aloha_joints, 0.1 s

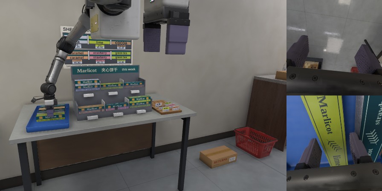R joints 42 52 -107 74 64 -31 -137, 338 -427 50, 0 0 -100, -3 -100 0, 58. L joints 91 33 91 124 90 88 23, 48 623 525, 0 0 -100, 0 -100 0, 94. Torso joints 627. Base. Camera 245 996 529, -37 -89 -25, -92 38 3
[1.586, 0.583, 1.593, 2.157, 1.577, 1.538, 0.401, 1.00, 0.731, 0.907, -1.871, 1.287, 1.116, -0.542, -2.389, 0.62, 0.627, 0.000, 0.000, 0.000]

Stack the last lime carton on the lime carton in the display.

[1.586, 0.583, 1.594, 2.158, 1.577, 1.538, 0.401, 1.00, 0.720, 0.890, -1.871, 1.258, 1.125, -0.530, -2.400, 0.62, 0.627, 0.000, 0.000, 0.000]
